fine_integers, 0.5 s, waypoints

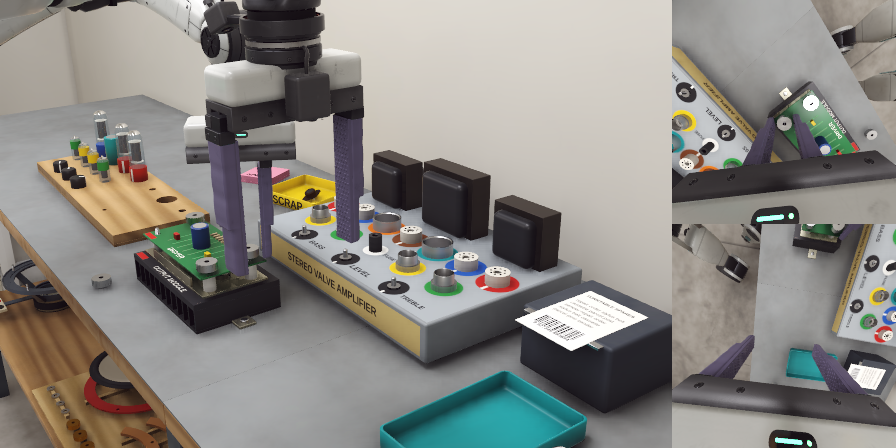R 528 -200 1016, 0 0 -100, 90 43 0, 108. L 493 59 907, -1 0 -100, -100 9 1, 34. Camera 467 -850 1288, 14 92 -36, 99 -16 -3
52762,-20048,101612,16790,26507,19,10773,49315,5947,90719,21160,-23120,-47,3407

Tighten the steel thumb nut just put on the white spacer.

52748,-20049,101684,16786,26505,25,10773,49305,5905,90696,25525,-18253,-29,7
